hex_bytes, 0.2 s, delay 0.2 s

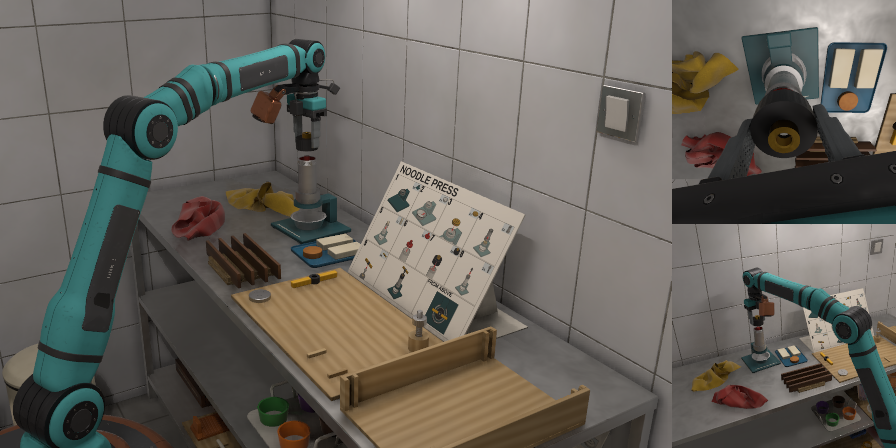R -78 506 1892, 0 100 0, 67 0 -74, 59. Camera 767, 0 37 93, 100 0 0

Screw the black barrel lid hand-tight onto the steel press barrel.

8068018768008008008DE
